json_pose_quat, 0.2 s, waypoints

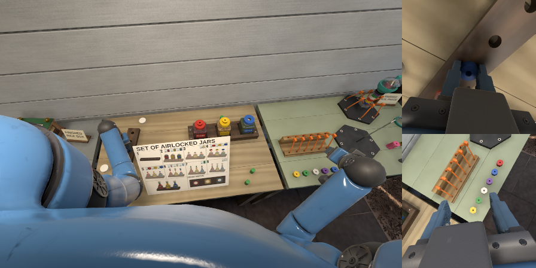R 447 -428 317, 58 -34 -74, -52 -86 -1, 68. L 381 522 38, 0 0 -100, 67 -74 0, 29. Base. Camera 96 16 887, 49 12 -86, 24 -97 0
{"right": {"position": [0.447, -0.428, 0.317], "rotation": [0.090, 0.899, -0.252, 0.347], "gripper": 0.068}, "left": {"position": [0.381, 0.522, 0.038], "rotation": [0.000, 0.934, 0.359, -0.001], "gripper": 0.029}, "base": [0.000, 0.000, 0.000]}

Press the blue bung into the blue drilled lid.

{"right": {"position": [0.446, -0.428, 0.317]}, "left": {"position": [0.381, 0.522, 0.046], "gripper": 0.018}}
